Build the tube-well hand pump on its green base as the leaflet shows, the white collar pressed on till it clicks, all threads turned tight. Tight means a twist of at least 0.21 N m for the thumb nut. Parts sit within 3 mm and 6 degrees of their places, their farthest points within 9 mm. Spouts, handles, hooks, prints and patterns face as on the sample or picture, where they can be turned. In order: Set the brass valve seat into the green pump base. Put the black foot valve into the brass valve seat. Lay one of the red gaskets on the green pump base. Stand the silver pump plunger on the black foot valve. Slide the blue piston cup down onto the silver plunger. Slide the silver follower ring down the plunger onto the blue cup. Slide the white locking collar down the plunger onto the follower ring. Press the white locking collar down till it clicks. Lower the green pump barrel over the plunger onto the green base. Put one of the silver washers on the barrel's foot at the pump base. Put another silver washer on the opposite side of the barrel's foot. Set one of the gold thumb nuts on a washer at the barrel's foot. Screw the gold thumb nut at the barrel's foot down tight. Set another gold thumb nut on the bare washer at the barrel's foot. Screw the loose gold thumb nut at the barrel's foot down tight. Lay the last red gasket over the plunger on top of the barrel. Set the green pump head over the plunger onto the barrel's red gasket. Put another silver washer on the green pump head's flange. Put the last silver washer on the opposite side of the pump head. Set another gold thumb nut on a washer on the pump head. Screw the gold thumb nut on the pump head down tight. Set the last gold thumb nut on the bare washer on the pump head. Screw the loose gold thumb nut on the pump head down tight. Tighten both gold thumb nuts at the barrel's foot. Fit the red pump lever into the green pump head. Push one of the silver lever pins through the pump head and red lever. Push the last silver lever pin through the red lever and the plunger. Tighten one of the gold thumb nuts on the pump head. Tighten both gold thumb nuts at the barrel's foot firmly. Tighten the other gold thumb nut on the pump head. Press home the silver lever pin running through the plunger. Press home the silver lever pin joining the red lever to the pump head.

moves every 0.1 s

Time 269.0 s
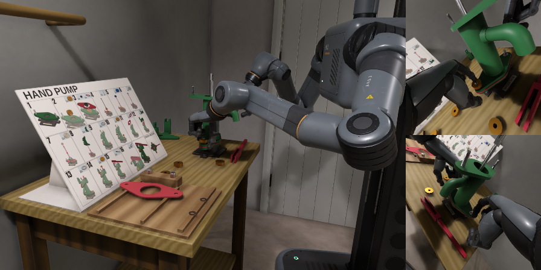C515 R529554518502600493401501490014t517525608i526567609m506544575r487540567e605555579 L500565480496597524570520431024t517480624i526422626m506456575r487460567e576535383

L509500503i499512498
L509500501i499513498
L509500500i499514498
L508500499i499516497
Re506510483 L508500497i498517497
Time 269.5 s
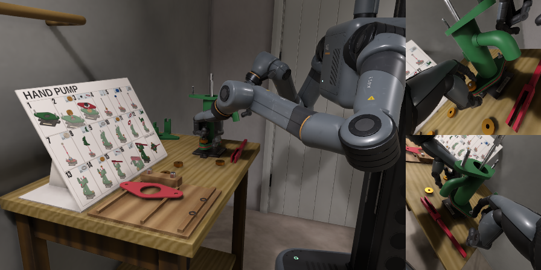C515 R529554519502600493400501490014t517525608i526567609m506544575r487540567e605555579 L504565482497597524569520431023t517480624i526425625m506456575r487460567e577536383

L507500496i499516497
R500500498 L506500495i499514497
L504500494
L504501495i500504499
R500500501e495490517 L504501497i500499500
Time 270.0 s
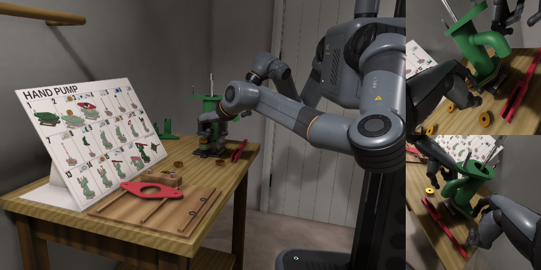C515 R529554518502600493401501490014t517525608i526567609m506544575r487540567e606557575 L507566480497597524570519431015t517480624i525439622m506456575r487460567e580535381

Re495490517 L504500497i501492502
L503500496i501490503
R501500500e507512480 L502500495i501492502
L500500494
L498499494i500498500
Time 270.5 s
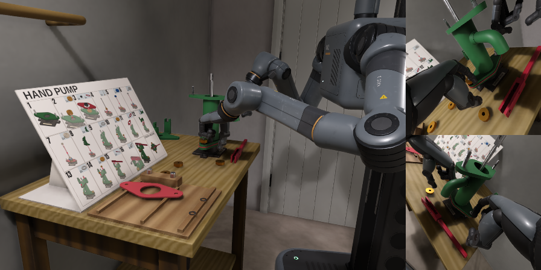C515 R529554518502600493401501490014t517525608i526567609m506544575r487540567e607558574 L508565477497597524570519431020t517479624i526429625m506456575r487460567e582534380

L497499496
Re492488520 L496500496
L495500495
R499500500 L494501495
L493501495
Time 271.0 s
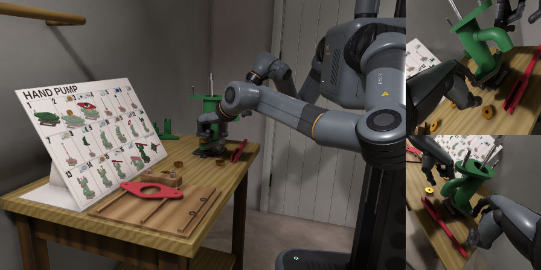C515 R529554518502600493400501490014t517525608i526567609m506544575r487540567e605555579 L507565476497597524569520430020t517480624i526431624m506456575r487460567e582533378

L493501496i500496501
L492500497i500495501
L492500498i500494501
L492501499i501492501
L492501499i501491501
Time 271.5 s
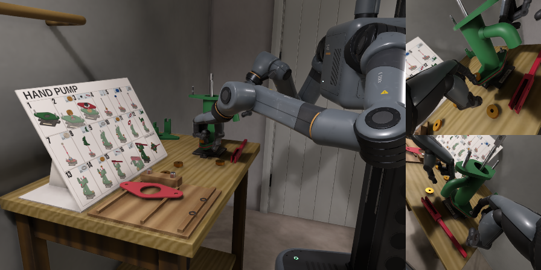C515 R529554518502600493401501490014t517525608i526567609m506544575r487540567e605555579 L504565474497597524569520431018t517480624i525433624m506456575r487460567e581532378

L492501500i501490502
L492501501i501489502
L493501503i501488502
L492501504i501486502
L500501501500500500500i501485501
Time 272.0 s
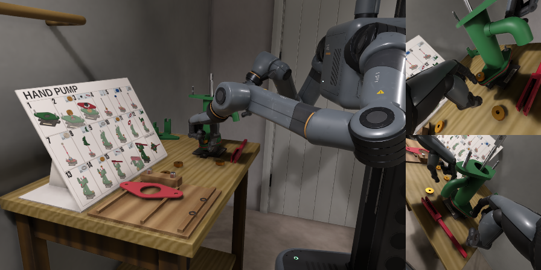C515 R529554518502600493401501490014t517525608i526567609m506544575r487540567e605555579 L500566474497597524570519431020t517480624i526430625m506456575r487460567e578532379

hold
Li501490500
Li500494500
hold
Li500496500
Lt500499500i500497500
L497498507501501500500t500498500i500501500
